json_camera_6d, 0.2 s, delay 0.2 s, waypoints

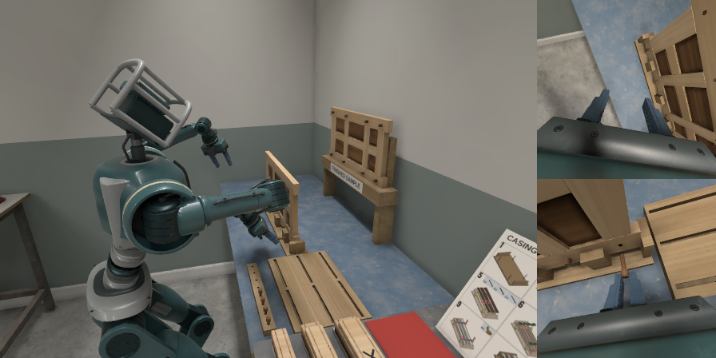R 26 246 1231, 66 65 37, 20 32 -93, 11. L -212 -71 1434, 34 76 55, 91 -11 -40, 59. Base. Camera 692, -3 -94 -33
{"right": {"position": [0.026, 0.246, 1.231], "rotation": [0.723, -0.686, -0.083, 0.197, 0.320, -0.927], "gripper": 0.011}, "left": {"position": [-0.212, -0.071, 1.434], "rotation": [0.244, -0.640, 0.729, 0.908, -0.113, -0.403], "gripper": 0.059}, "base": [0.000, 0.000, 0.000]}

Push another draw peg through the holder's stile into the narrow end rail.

{"right": {"position": [0.030, 0.248, 1.231], "rotation": [0.729, -0.679, -0.086, 0.192, 0.324, -0.926], "gripper": 0.000}, "left": {"position": [-0.211, -0.072, 1.435], "rotation": [0.246, -0.639, 0.729, 0.907, -0.115, -0.406], "gripper": 0.058}, "base": [0.000, -0.001, 0.000]}
